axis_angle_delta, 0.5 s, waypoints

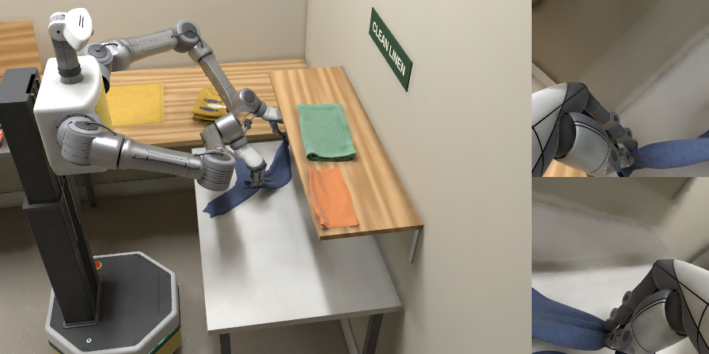R 616 -13 844, 3 -2 -100, 62 -78 4, 0, tips 17 39 135, 25 53 135, 7 56 137, -11 51 132. L 766 238 843, 28 0 -96, -94 18 -28, 0, tips 17 -44 135, 28 -56 136, 6 -56 135, -11 -52 131. Base. Camera 411 -1580 2194, 11 76 -64, 99 -15 0

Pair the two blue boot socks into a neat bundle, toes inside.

right position: -9.0 -2.3 0.6; rotation: -0.20 0.47 0.86 1.2; thumb: 0.3 2.4 -0.9; index: -0.3 -1.1 -0.4; middle: -0.1 -0.8 -0.4; ring: 0.0 0.0 0.0
left position: -10.3 -0.4 0.5; rotation: -0.29 -0.23 0.93 4.8; thumb: 0.3 -2.6 -1.1; index: -0.6 1.5 -0.6; middle: 0.0 0.7 -0.3; ring: 0.0 0.0 0.0
base: 0.0 0.0 0.0
